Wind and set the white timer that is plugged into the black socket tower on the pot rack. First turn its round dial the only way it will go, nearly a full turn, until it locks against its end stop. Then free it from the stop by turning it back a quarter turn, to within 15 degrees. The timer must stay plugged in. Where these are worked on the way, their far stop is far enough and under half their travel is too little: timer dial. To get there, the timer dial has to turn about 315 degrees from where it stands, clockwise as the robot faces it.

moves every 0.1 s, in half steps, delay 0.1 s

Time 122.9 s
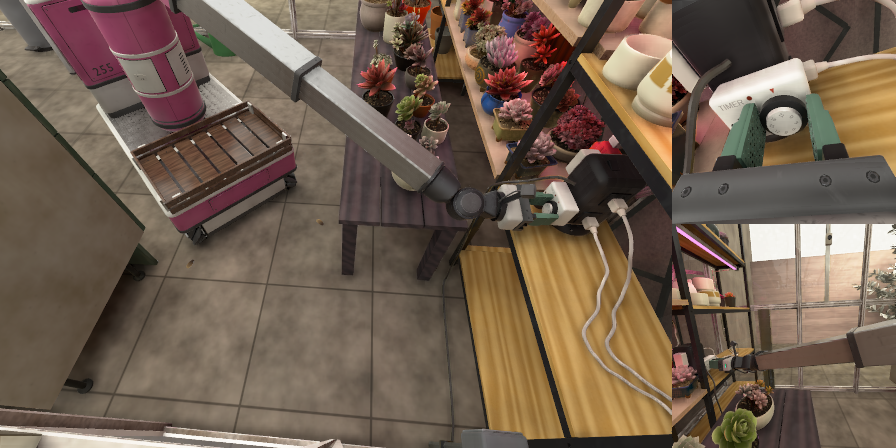C555 R622641357600500492492526404041e553632374

R500498500613498489500
R500498500615498489500
R500498500615498489500
R500498500613498489500
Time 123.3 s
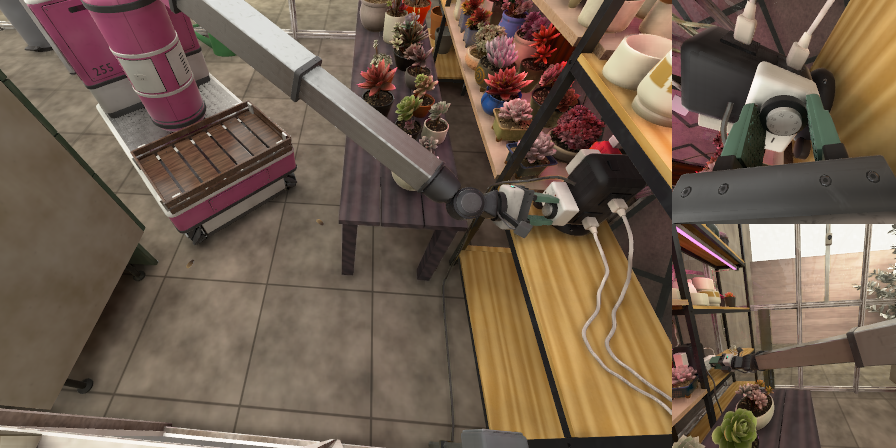C555 R622641357600501492495588453041e553632374

R500498500613500489500
R500498500613500489500
R500498500615500489500
R500498500615500489500
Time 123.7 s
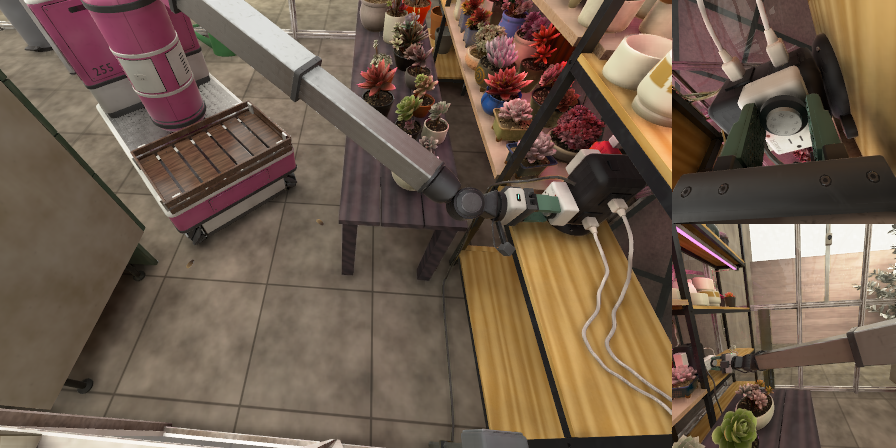C555 R622641357600501492501595532041e553632373

R500498500613500489500
R500498500613500489500
R500498500613500489500
R500496500615502489500
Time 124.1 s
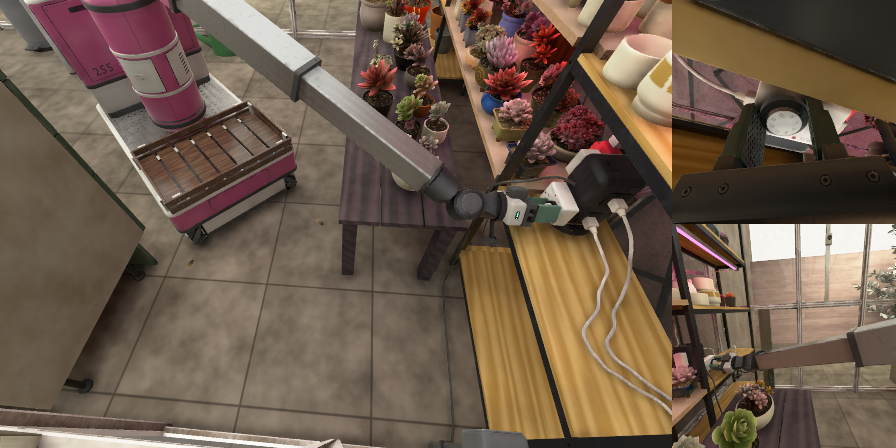C555 R622641357600501493506542591041e553632373

R500496500615502489500
R500496500613502489500
R500496500613502491500
R500496500615502491500
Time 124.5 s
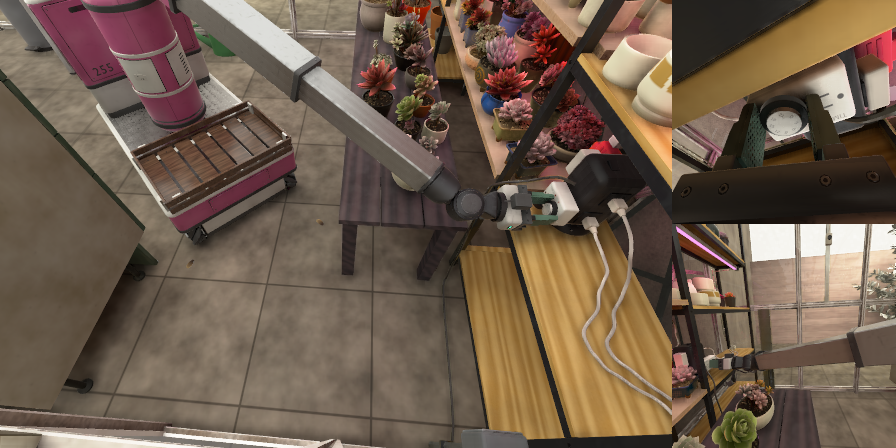C555 R622641357600500493506462592041e553632373

R500498500613500491500
R500498500601500492500
R500498500587500493500
R500498500569500496500
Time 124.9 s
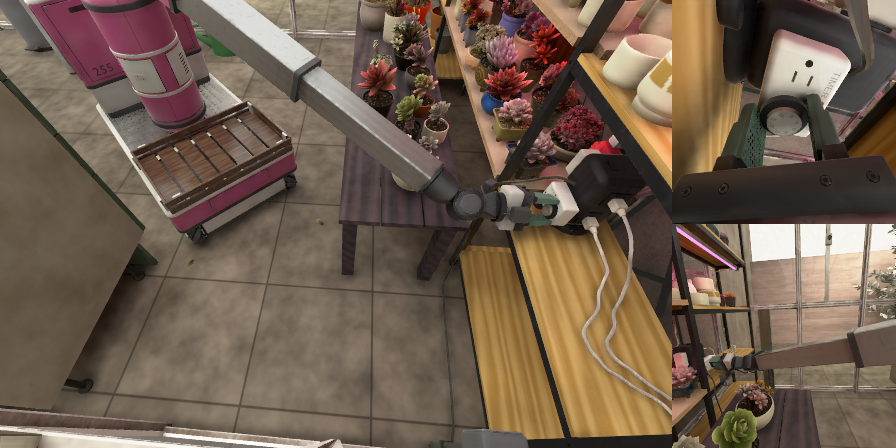C555 R622641357600500493503408539041e553632373

R500498500554500496500
R500498500536500497500
R500498500522500498500
R500498500512500499500
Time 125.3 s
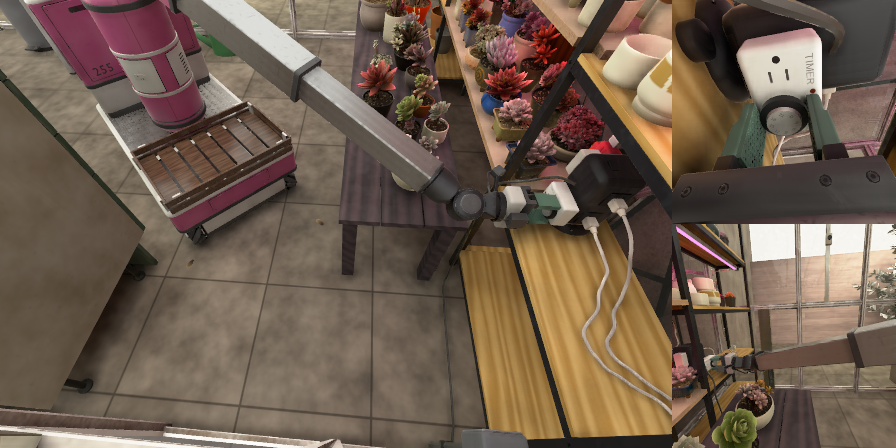C555 R622641357600500493500400500041e553632373

R500498500512500499500
hold
hold
R500498498494500502500
R500498498476500502500
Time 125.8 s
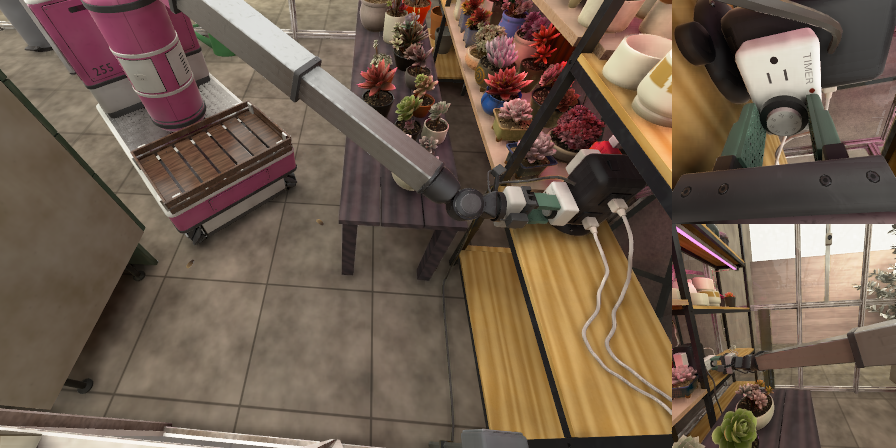C555 R622641357600500493500400499041e553632373

R500498498441500505500
R500498500415500507500
R500498500403500508500
R500498500401502508500
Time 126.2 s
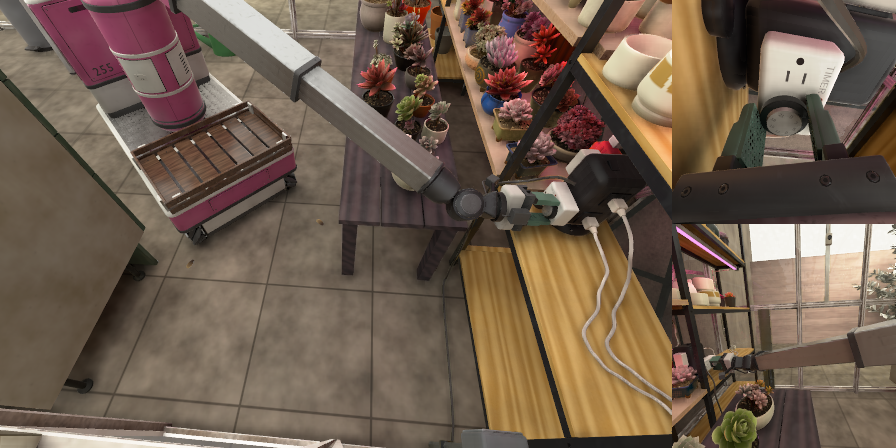C555 R622641357600500493503409542041e553632373

R500496500399502508500
R500496500401502508500
R500496500407502506500
R500496500417502507500
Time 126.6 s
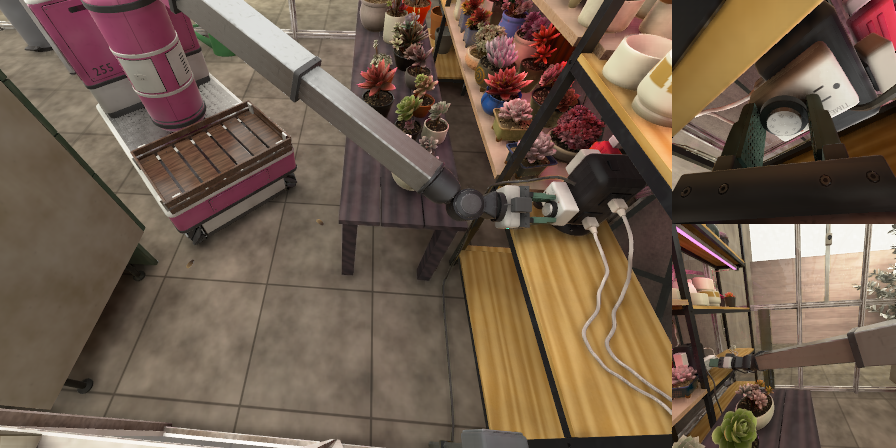C555 R622642357600500493506459591041e553632373

R500496500437502505500
R500496500460502503500
R500496500482502501500
hold
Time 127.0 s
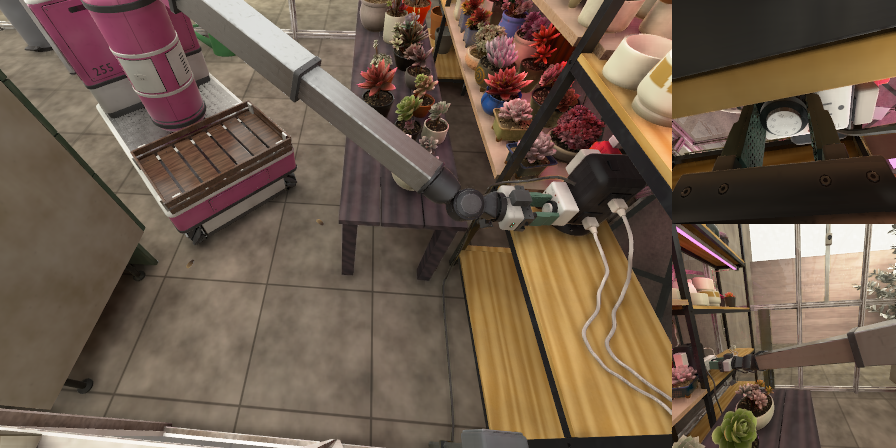C555 R622642357600500493507498600041e553632373

hold
R500496500500502500519
hold
hold
hold
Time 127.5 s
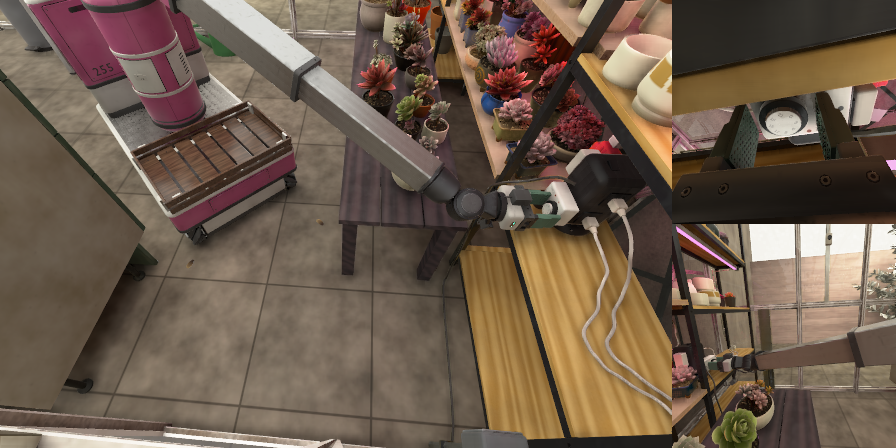C555 R622641357600501493507499600060e553632373

R496498500
R488498499
R474498500
R452498504
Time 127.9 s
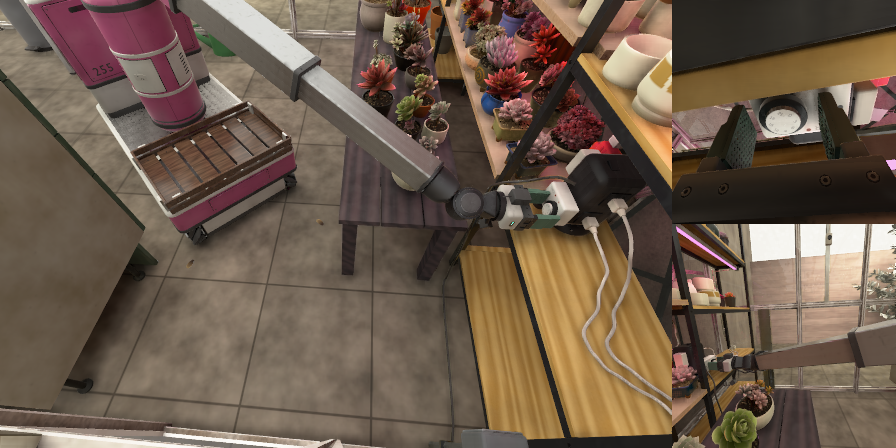C555 R621641357600500492508498600060e553632374

R429498506500500500534
R419498505
R421496504
R442496503
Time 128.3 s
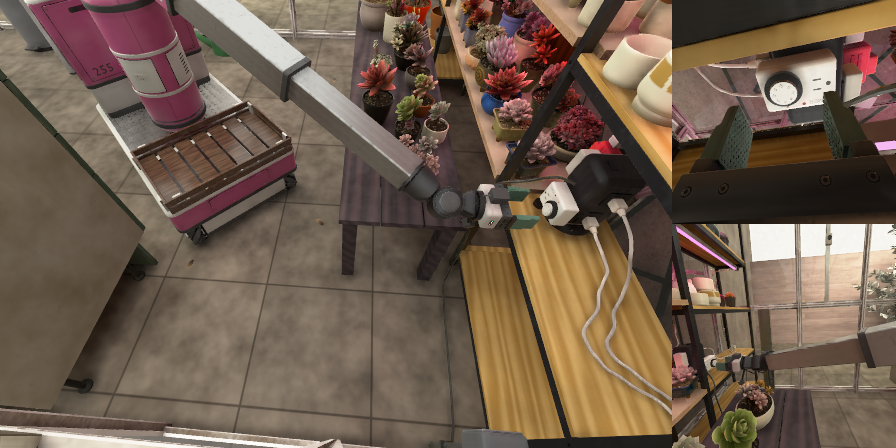C555 R608642358600501492508498600084e540632375

R464498503
R484498501
R494498500
hold
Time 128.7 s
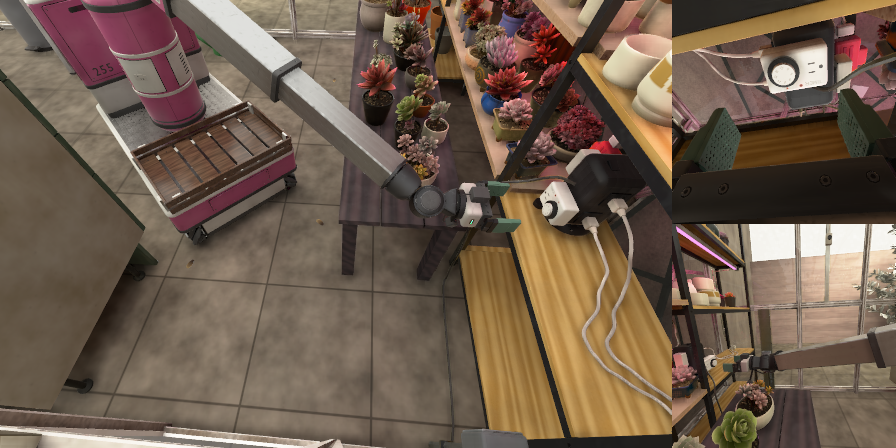C555 R600641359600500492508498600094e532632376

hold
hold
hold
hold
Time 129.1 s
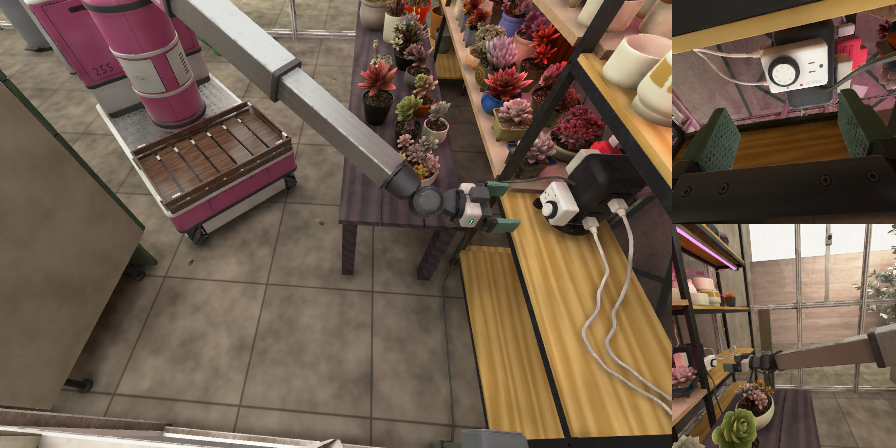C555 R600641359600501492508498600094e532632376

hold
hold
hold
hold
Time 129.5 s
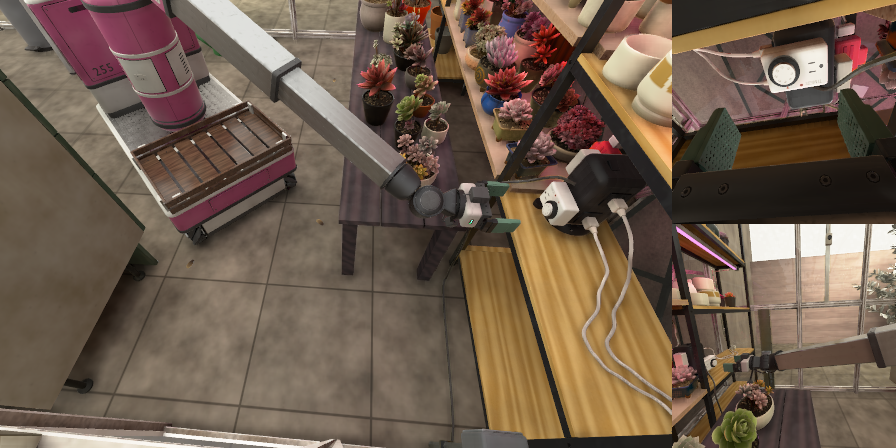C555 R600641359600501492508498600094e532632376

done
